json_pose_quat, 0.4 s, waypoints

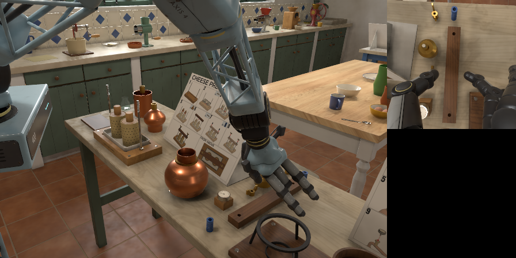R 753 -74 71, 37 16 -92, 38 -92 -1, 59, tips 0 -42 176, 30 124 157, 0 40 178, -30 125 157. Camera 336 -713 580, 26 87 -42, 96 -28 0
{"arm": {"position": [0.753, -0.074, 0.071], "rotation": [0.043, -0.960, -0.189, -0.200], "gripper": 0.059, "thumb": [0.000, -0.042, 0.176], "index": [0.030, 0.124, 0.157], "middle": [0.000, 0.040, 0.178], "ring": [-0.030, 0.125, 0.157]}}

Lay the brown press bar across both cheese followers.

{"arm": {"position": [0.753, -0.077, 0.028], "rotation": [0.042, -0.960, -0.189, -0.204], "gripper": 0.044, "thumb": [0.000, -0.035, 0.176], "middle": [0.000, 0.033, 0.178], "ring": [-0.030, 0.124, 0.157]}}
